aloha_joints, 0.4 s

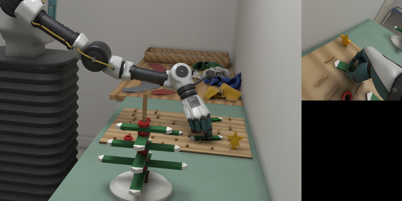R joints 55 -6 29 -40 -59 96, 719 -231 28, 31 13 -94, 34 -94 -2, 11, tips 15 28 124, 15 66 125, 6 44 75, -10 40 66, -22 39 60. Torso joints 304. Base. Camera 692 -1597 513, -12 96 -27, 99 14 5
[0.967, -0.112, 0.510, -0.702, -1.022, 1.674, 0.12, 0.015, 0.028, 0.124, 0.015, 0.066, 0.125, 0.006, 0.044, 0.075, -0.010, 0.040, 0.066, -0.022, 0.039, 0.060, 0.304, 0.000, 0.000, 0.000]

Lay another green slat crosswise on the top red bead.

[0.968, -0.112, 0.509, -0.702, -1.021, 1.674, 0.03, 0.015, 0.035, 0.124, 0.015, 0.062, 0.125, 0.006, 0.044, 0.074, -0.010, 0.041, 0.066, -0.021, 0.040, 0.059, 0.304, 0.000, 0.000, 0.000]
